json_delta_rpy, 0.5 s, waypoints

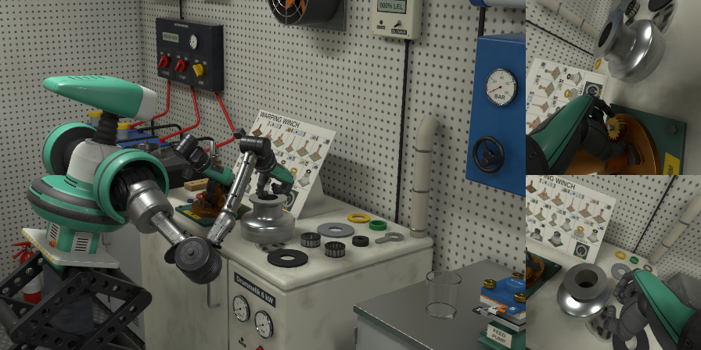R 450 -331 960, 1 34 -94, 100 -1 0, 9, tips 18 30 106, 18 64 108, 7 43 74, -10 40 66, -21 39 59. L 470 -58 865, 23 25 -94, -76 65 -1, 30, tips 15 -15 124, 15 -79 126, 6 -43 69, -10 -41 60, -22 -40 55. Base. Camera -666 -1875 1595, 55 78 -29, 82 -58 0

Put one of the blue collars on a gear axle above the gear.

{"right": {"position": {"x": -0.5, "y": -0.2, "z": -0.6}, "rotation": {"roll": -0.1, "pitch": 0.0, "yaw": 0.1}, "grip": 0.10, "thumb": {"thumb_x": 0.0, "thumb_y": -0.8, "thumb_z": 0.1}, "index": {"index_x": 0.0, "index_y": 0.0, "index_z": -0.1}, "middle": {"middle_x": 0.0, "middle_y": 0.0, "middle_z": -0.9}, "ring": {"ring_x": -0.1, "ring_y": 0.3, "ring_z": -0.3}, "little": {"little_x": 0.2, "little_y": -0.1, "little_z": 0.0}}, "left": {"position": {"x": -5.8, "y": -8.2, "z": 36.0}, "rotation": {"roll": -0.4, "pitch": 0.3, "yaw": -1.0}, "grip": 0.33, "thumb": {"thumb_x": 0.8, "thumb_y": 0.3, "thumb_z": 0.0}, "index": {"index_x": 0.0, "index_y": -0.7, "index_z": 0.0}, "middle": {"middle_x": 0.0, "middle_y": -1.0, "middle_z": 4.6}, "ring": {"ring_x": -0.1, "ring_y": 0.9, "ring_z": 3.6}, "little": {"little_x": 1.0, "little_y": 0.8, "little_z": 2.9}}, "base": {"forward": 0.0, "left": 0.6, "turn_left": 0.0}}
